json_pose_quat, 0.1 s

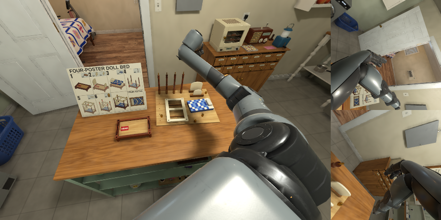R 620 -619 267, -22 -54 -81, 89 -45 6, 85, tips 17 -5 124, 28 97 125, 6 98 125, -13 40 67. L 431 153 630, 67 -73 13, -71 -59 38, 96, tips 17 13 122, 29 -106 123, 6 -107 125, -18 -107 121. Base. Head -33 50. Camera 115 -42 660, 54 -35 -76, -54 -84 0
{"right": {"position": [0.620, -0.619, 0.267], "rotation": [0.185, 0.814, 0.493, -0.246], "gripper": 0.085, "thumb": [0.017, -0.005, 0.124], "index": [0.028, 0.097, 0.125], "middle": [0.006, 0.098, 0.125], "ring": [-0.013, 0.040, 0.067]}, "left": {"position": [0.431, 0.153, 0.630], "rotation": [0.431, 0.645, -0.139, 0.616], "gripper": 0.096, "thumb": [0.017, 0.013, 0.122], "index": [0.029, -0.106, 0.123], "middle": [0.006, -0.107, 0.125], "ring": [-0.018, -0.107, 0.121]}, "base": [0.000, 0.000, 0.000], "head": [-0.572, 0.868]}

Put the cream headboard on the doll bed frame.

{"right": {"position": [0.619, -0.612, 0.222], "rotation": [0.185, 0.814, 0.493, -0.247], "gripper": 0.066, "thumb": [0.017, 0.006, 0.124], "index": [0.027, 0.085, 0.125], "middle": [0.006, 0.086, 0.125]}, "head": [-0.569, 0.868]}
